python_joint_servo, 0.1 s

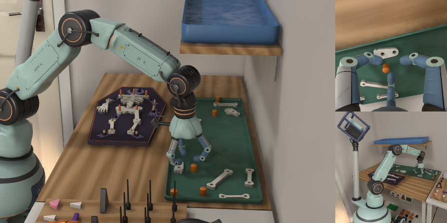R joints 22 24 77 10 64 -73, 550 -184 29, 5 6 -100, 68 73 7, 42, tips 0 -29 133, 25 15 133, -25 14 132. Torso joints 28. Base. Camera 565 -1535 745, -5 92 -38, 100 5 1
arm.servo_j([0.378, 0.427, 1.353, 0.177, 1.115, -1.266])
arm.gripper.move(0.042)
arm.move_thumb(0.000, -0.029, 0.133)
arm.move_index(0.025, 0.015, 0.133)
arm.move_middle(-0.025, 0.014, 0.132)
torso.move(0.028)
base.move(0.000, 0.000, 0.000)

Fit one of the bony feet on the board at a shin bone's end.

arm.servo_j([0.375, 0.423, 1.360, 0.176, 1.111, -1.264])
arm.gripper.move(0.043)
arm.move_index(0.025, 0.014, 0.132)
arm.move_middle(-0.025, 0.015, 0.132)
